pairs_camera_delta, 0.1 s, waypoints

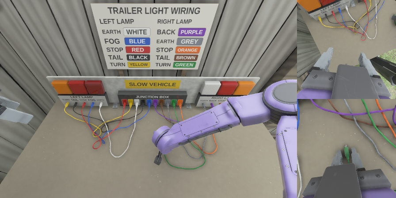R 75 192 653, 8 24 97, 99 12 -11, 30. L -403 40 403, 20 41 89, 84 40 -38, 80. Base. Head 0 46. Camera 624, 0 -69 -72

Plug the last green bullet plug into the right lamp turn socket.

R: position x=+0 y=+0 z=+0 rotation rx=+0.1 ry=+0.1 rz=+0.5 grip=-30 | L: position x=+0 y=+0 z=+0 rotation rx=-0.2 ry=+0.3 rz=+0.0 | base forward=+0 left=+0 turn_left=+0.0 | head pan=-0.2 tilt=+0.0
